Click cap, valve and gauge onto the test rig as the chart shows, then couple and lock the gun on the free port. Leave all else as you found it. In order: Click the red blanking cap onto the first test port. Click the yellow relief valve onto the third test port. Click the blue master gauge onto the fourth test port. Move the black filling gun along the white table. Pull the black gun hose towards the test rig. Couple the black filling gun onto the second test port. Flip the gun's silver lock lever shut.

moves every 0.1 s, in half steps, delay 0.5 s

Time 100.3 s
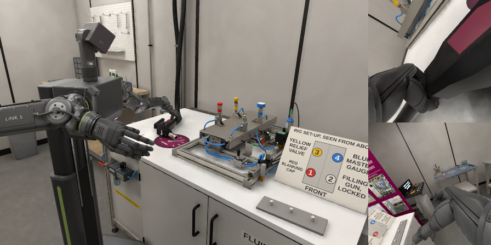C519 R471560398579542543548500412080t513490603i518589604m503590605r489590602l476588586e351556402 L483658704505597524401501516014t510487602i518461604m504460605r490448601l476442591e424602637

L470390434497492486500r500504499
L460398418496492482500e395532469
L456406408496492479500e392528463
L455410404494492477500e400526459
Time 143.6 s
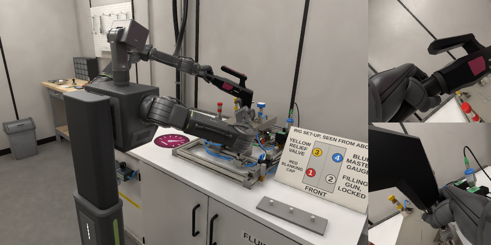C519 R582603591476537590596498527009t514529603i519549603m504552604r492537547l482535543e550592473 L535557605542581542441559445013t516485602i518449607m504469601r491461599l479457591e429519587

R497490497 Le491498502
R497480497 L493490498e491498502
R497480497 L492490497e493498504
Le494498503
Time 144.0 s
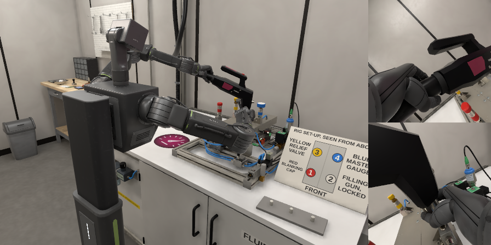C519 R582604591475538589596498527008t518530603i521549604m509551603r492537547l482535543e550592473 L535557605542581542441559444013t516485602i518449607m504469601r491461599l479457591e429519587

R497482497 Le497498503
Le497498503
Le497500503
Le497500503
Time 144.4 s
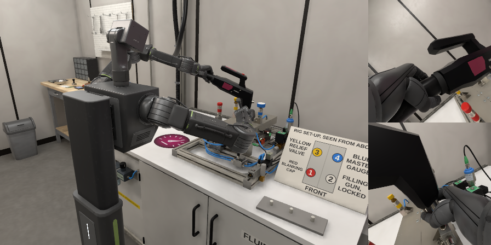C519 R582604591475538589596500526008t516529603i521549604m509551603r492537548l482535543e550591472 L535557605542581542441559444013t516485602i518450607m504469601r491461599l478457591e429519586

Rt505541471i496479490r499500499 Le497502503
Le497502503
R497486497t502524489i498489496m497492496 Le497502503
R497490497t501500500i501500500m501500500r500499500 Le497500503
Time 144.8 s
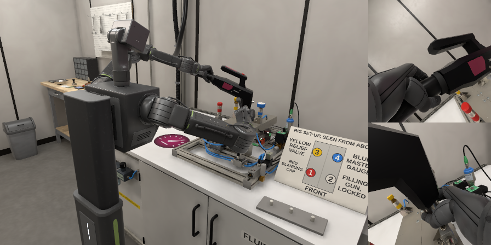C519 R582604591476538589597501526008t515529603i519549604m509550603r492537547l482535543e550591472 L535557605542581542441559444013t516485602i518450607m504469601r491461599l478457591e428518587

R497492497t500499500i501501500m501501500 Le499500501
Ri500501500m501502500 Le499500501
R498488486t501501500i500502500m500502500 Le497502503
R501480466t501500499i500502500m500503499 Le497502503
R508470444t500492500i500510501m500510500r500499503l500499502 Le497502503
R516458426t498485501i500517501m498515500 Le497500503
R525446420501496499500t497480500i499522499m495520499r500498505l500498504 Le497502503
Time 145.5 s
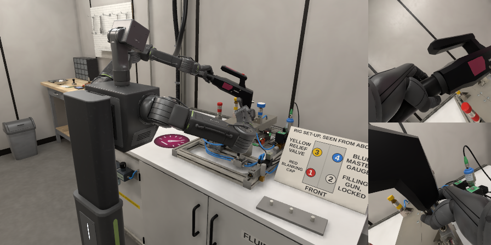C519 R583603591476537590597500526014t515525603i520551604m509552604r492537547l482535543e550591472 L535557605542581542441559444013t516485602i518450607m504469601r491461599l478457591e428518587

R537434434503488500500t498483499i499518498m496514500r500500503l500500503 Le497502503
R551428455501482501500t499493500i499507500m498506501r500499504e516424482 Le499502501
R565420473501480501500t500501500i500498501m500499501r500499503l500500501e512442508 Le497500503
R567416484503478500500l500500501 Le497500503
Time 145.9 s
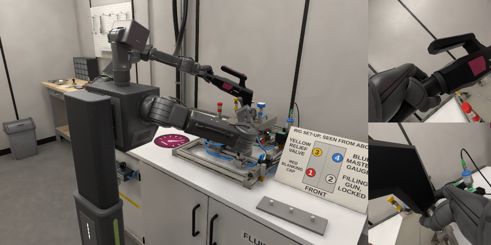C519 R584600585476537589597500526035t515515604i521563605m509564604r492536550l482534545e552589466 L535557605542581541441559444013t516485602i518450607m504469601r491461599l478457591e428518587

R564414490506474500500l501499502 Le497500503
R553422492506474500500l501499502 Le497500503
R537438493506480500500l500500501 Le497500503
R521458494503486500500l500500501 Le497500503
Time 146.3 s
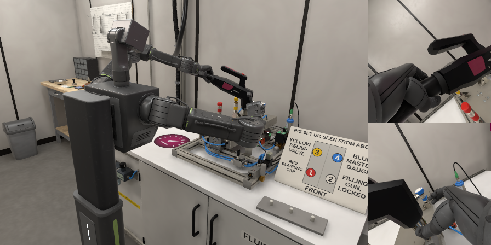C519 R593590576469537588594501533062t513502604i520577605m505576605r492534554l481534548e554578460 L535557605542581542441559444013t516485602i518450607m504469601r491461599l478457591e429518587

Le499500501
Le499500501
R496494498501500499500 Le499500501
Le499502501
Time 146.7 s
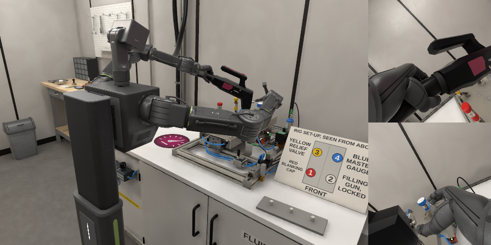C519 R603577575457535583589500546058t513504604i520575606m506575605r492534555l482533550e555576468 L535557605542581542441559444013t516485602i518450607m504469601r491461599l478457591e428518587

R493496498 Le499502501
Le499502501
Le499500501
Le499500501
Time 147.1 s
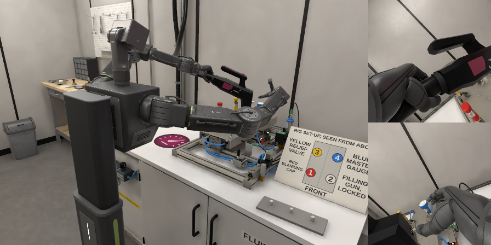C519 R605575574454534582587500549058t513504604i520575606m506575605r492534555l482533550e555575471 L535557605542581542441559444013t516485602i518450607m504469601r491461599l478457591e428518587

Rt513507501i500508499m500503501r500500501 Le497500503
Rt537527495i501522494m499514501r500500513l500499505 Le497500503
Rt546548481i502533486m499533495r497522540l497506525 Le497502503
Rt531562466i502534481m498541487r494565540l489535537 Le499502501
Rt499560462i501521486m499533485r494582515l481563520 Le499502501
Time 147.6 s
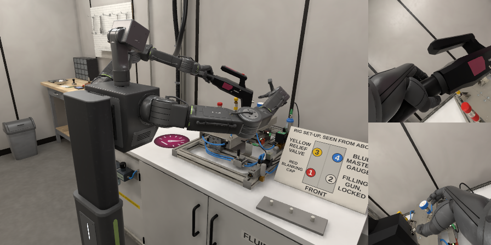C519 R605575574454534582587500549058t513504604i520575606m506575605r492534555l482533550e555575471 L535557605542581542441559444013t516485602i518450607m504469601r491461599l478457591e428518587

Rt487539473i500510492m499517488r497564490l486559499 Le499500501
Rt486519487i500503496m500509492r499528485l494531490 Le499500501
Rt494504499i497494506m499499501r500508493l499510493 Le499500501
Rt498490507i492469520m499468515r501484510l500497502 Le499500501
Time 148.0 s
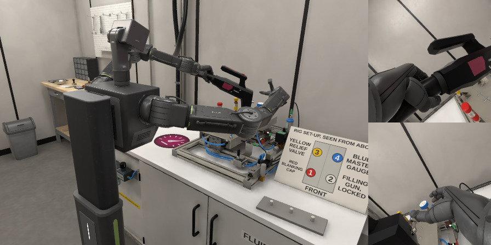C519 R605575574454534582587500549051t556537595i522602597m505599604r490541585l483535567e555575471 L535557605542581542441559444013t516485602i518450607m504469601r491461599l478457591e428518587

Rt492476511i493443521m500426505r503441511l506469510 Le497500503
Rt482465508i496435511m502421474r506420482l514441495 Le497500503
Rt474463498i499456502m502448458r505438460l515445473 Le497502503
Rt480474495r503474460l505468464 Le499502501
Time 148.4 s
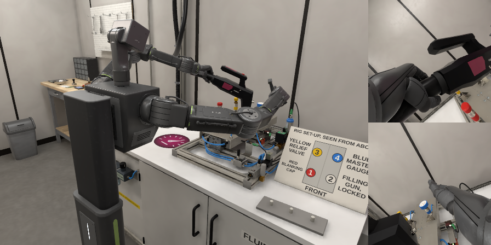C519 R605575574454534582587500548023t549586563i522617586m504625589r485617587l465596578e555575471 L535557605542581542441559444013t516485602i518450607m504469601r491461599l478457591e428518587

Rt488486495i500494499r501496481l504492478 Le499500501
Rt495495498i500497499m500499496r500500493l503499494 Le499500501
R493496501t499498498i500497499l501500497 Le497500503
R484504518t498498499i500496499 Le497502503
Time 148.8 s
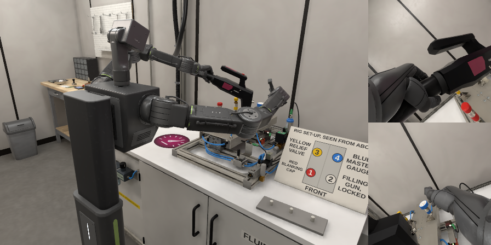C519 R605575574454534582587500548000t535559574i514555608m504544584r490545587l477551583e554575471 L535557605542581542441559444013t516485602i518450607m504469601r491461599l478457591e428518587

R472512537t498498499 Le497500503
R454520553 Le499500501
R444524557i500499500 Le499500501
R443520547 Le499500501
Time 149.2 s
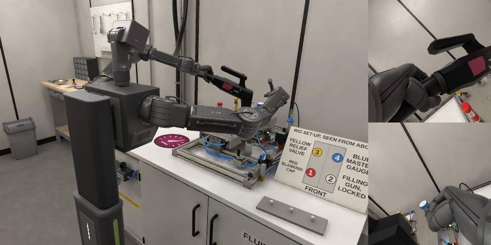C519 R605575574454534582587500548000t520540569i514544606m505537563r492533557l480532553e555575471 L535557605542581542441559444013t516485602i518450607m504469601r491461599l478457591e428518587

R451516532 Le499502501
R467518517 Le497502503
R480524508 Le497502503
R490524504 Le497500503
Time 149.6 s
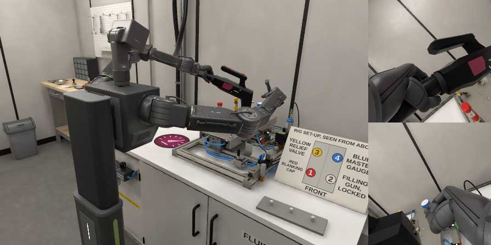C519 R601578581454534582587500549000t518537568i514540605m505536562r491534556l481532550e554577474 L535557605542581542441559444013t516485602i518450607m504469601r491461599l478457591e428518587

R493518501 Le497500503
R493518498 Le497500503
R492518497 Le497500503
R492516494i500502501 Le497500503
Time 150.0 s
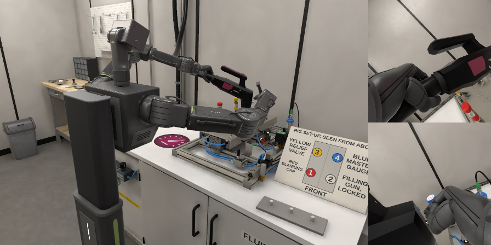C519 R594582586455534582588500548000t518537568i515539604m505536562r491534556l481532550e554578475 L535557605542581542441559444013t516485602i518450607m504469601r491461599l478457591e428519587

R492516491 Le496500501
R493514490 Le496500501
R492514488 Le496500501
R491510487 Le497500503
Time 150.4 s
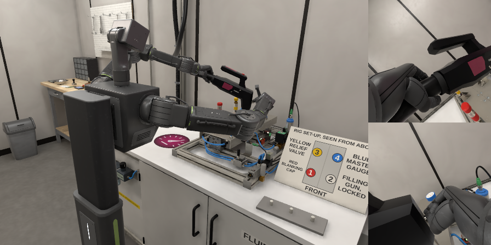C519 R594585587455534582588500548000t518537568i515539604m505536562r491534556l481532550e553580475 L535557605542581542441559444013t516485602i518450607m504469601r491461599l478457591e429518587

R491508484i500497499 Le497502503
R491506484 Le497502503
R491506484i500494498 Le497502503
R489504485i500493498 Le497500503
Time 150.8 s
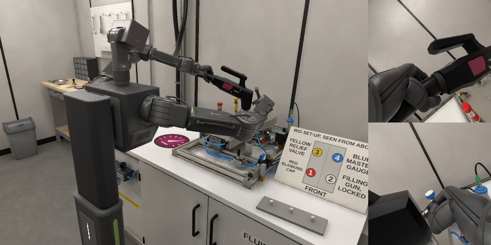C519 R594588586454534582587500548000t518537568i514544606m505536562r491534556l481532550e553581474 L535557605542581542441559444013t516485602i518450607m504469601r491461599l478457591e428518587

R491502487i501492498 Le499500501
Ri501490497 Le499500501
Ri502489496 Le499502501
Ri502487496 Le499502501
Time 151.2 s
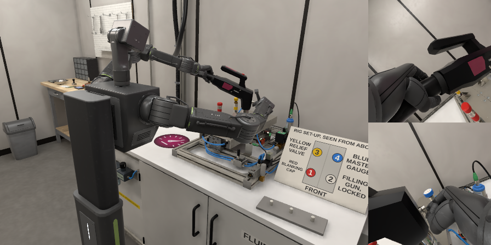C519 R593590585455534582588500548000t518537568i514545606m505536562r491534556l481532550e553582472 L535557605542581541441559444013t516485602i518450607m504469601r491461599l478457591e428518587

Le500502503
Ri502486495 Le500502503
Ri503485495 Le500502503
Ri503484494 Le499502501
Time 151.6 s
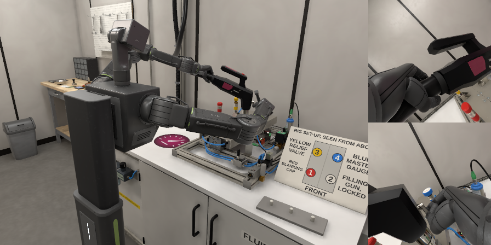C519 R593591584455534582587500548000t518537568i513547607m505536562r491534556l481532550e553582471 L535557605542581541441559444013t516485602i518450607m504469601r491461599l478457591e428518587

Ri503484494 Le499502501
Ri501484494 Le500502503
Ri500484494 Le500502503
R502490487i499485494 L493500495496506501500t502457482i497534483m500502498r499496502l498498501e500502503
R523490481i501483494 Lt499477497i499512496m499482505r498485504l496486503e500502503
R545482466500502500500i501481493 L493500495496506501500t497505503i500485500m499464506r499469504l497470501
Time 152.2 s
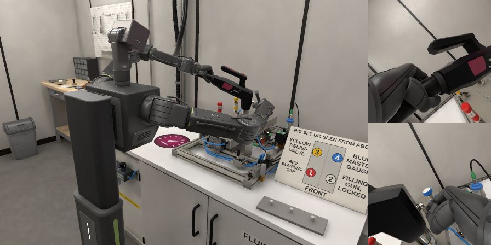C519 R593591584455534582588500548000t518537568i516546607m505536562r491534556l481532550e553582471 L535557605542581541441559444013t516484602i518450607m504469601r491461599l478457591e428518587

R560472447i502482493 Lt496515502i500476499m499457504r500468502l499470499
R566466436i500498499 Lt495515500i500475497m500470500l499482497
R568462432i499504502 Lt497512499i500481497m500484498r500487498l501490497
R559466437i499506502 Lt497508499i500492499
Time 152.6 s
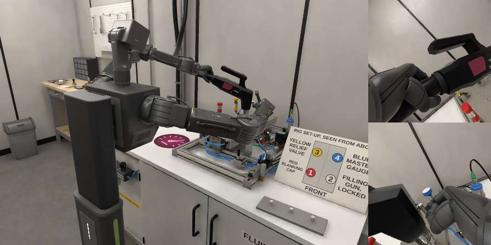C519 R595591583454534582587500548000t518537568i515544606m505536562r491534556l481532550e553582472 L535557605543581541441559445015t517485602i517449607m504466602r490456601l477453592e428518586

R546470449i499505502 Li500498500
R528478466i499504501 Lt499501500
R512488481i500501501 Lt500499500i500501500
R503492492i500501500 L490494498t501498500
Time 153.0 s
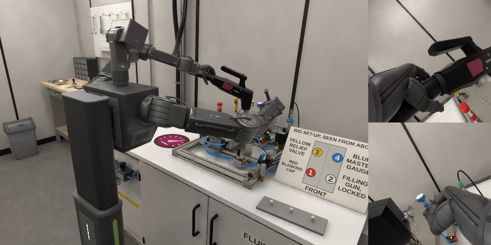C519 R605586573455534583588500548000t518536568i515535603m505536562r491534556l481532550e553581472 L535556604543581539440558445065t513501604i517423605m503424606r490425603l476425592e428518587

R499496499 L481474491t501497500
L470450482t501497500
Ri500499500 L459426473e464462482
L453412467t497496500e460456477
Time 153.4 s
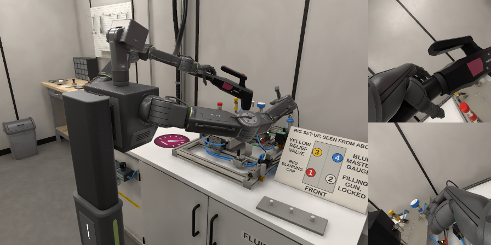C519 R612582566455534583588500548000t518537568i515539604m505536562r491534556l481532550e554579472 L535556604542582539440558445071t511505604i518421605m503421605r489421602l477421590e428518587

Ri500499500 L451406461t494495501e459456473
Ri500501500 L451404461t492491501e460460474
L453410464t492491501e461464476
L460422469t497496500e468472477
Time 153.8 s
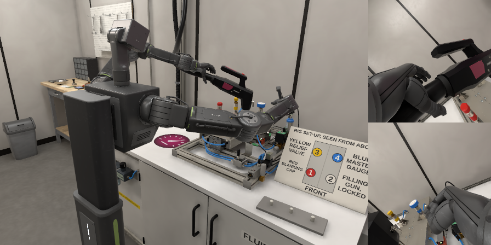C519 R613582566455534583588500548000t518537568i515540604m505536562r491534556l481532550e554579471 L532551602543582539440558445070t517504604i517421605m503421605r489421602l477421590e424515586

L468438475t501501500e475478482
L478456482t502502500
Ri500501501
Lt501501500
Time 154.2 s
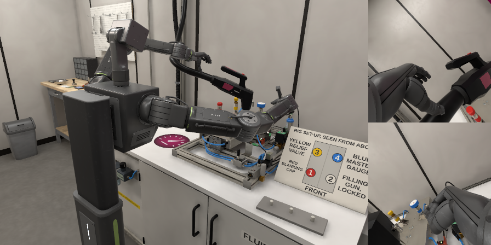C519 R612582566455534583588500548000t518537567i515538604m505536562r491534556l481532550e554579471 L525537596543581539440558445066t512500605i517421605m503421605r489421602l477421590e418509582

hold
Ri499502501 L494498500
hold
L496498498
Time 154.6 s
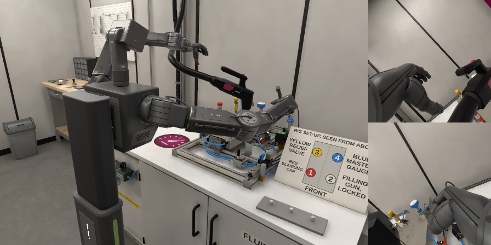C519 R612582566455534583588500548000t518537568i515538604m505536562r491534556l481532550e554579472 L521527592542582539439557445065t512499605i517421605m503421605r489421602l477421590e413504579

hold
hold
hold
hold
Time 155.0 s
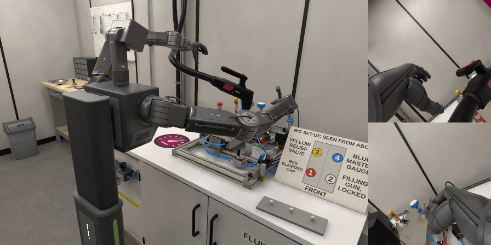C519 R612582566455534583588500548000t518537568i514540605m505536562r491534556l481532550e554579471 L521527592542582539439557445066t512499605i517421605m503421605r489421602l477421590e413504579

hold
hold
hold
hold
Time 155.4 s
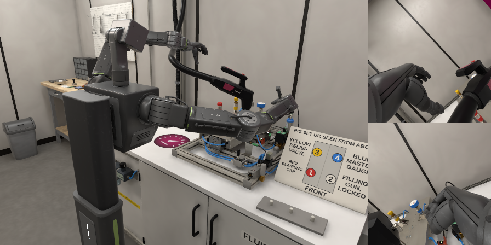C519 R612582566455534583588500548000t518537568i514540604m505536562r491534556l481532550e554579471 L521527592542582539439557445066t512499605i517421605m503421605r489421602l477421590e413504579

hold
hold
hold
hold
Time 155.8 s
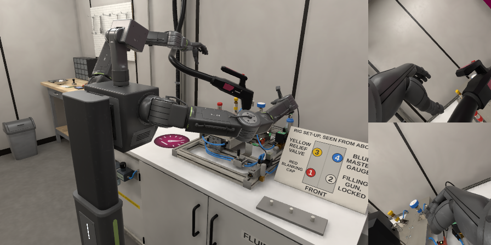C519 R612582566455534583588500548000t518537568i514540604m505536562r491534556l481532550e554579471 L521527592542582539439557445066t512499605i517421605m503421605r489421602l477421590e413504579

hold
hold
hold
hold
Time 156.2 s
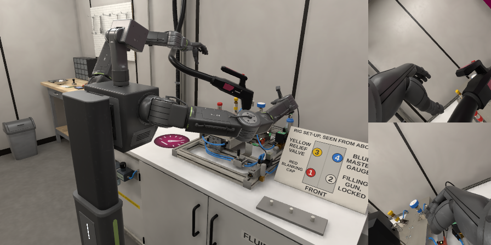C519 R612582566455534583588500548000t518537568i514540604m505536562r491534556l481532550e554579471 L521527592542582539439557445066t512499605i518421605m503421605r489421602l477421590e413504579

done
